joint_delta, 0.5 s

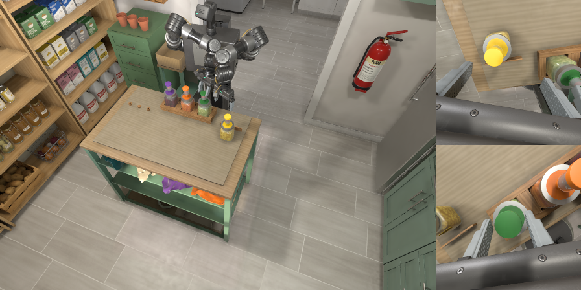R joints 139 -15 -106 102 -70 28 53, 432 42 225, 32 -19 -93, -50 -86 0, 52. L joints 137 14 -130 82 -72 48 -61, 564 202 288, 0 0 -100, -50 -86 0, 109. Torso joints 685. Base. Camera 1609 432 1341, -58 -15 -80, -24 97 -1

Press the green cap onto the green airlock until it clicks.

R574508495454503583441500 L500502500502500499500501 B500500500
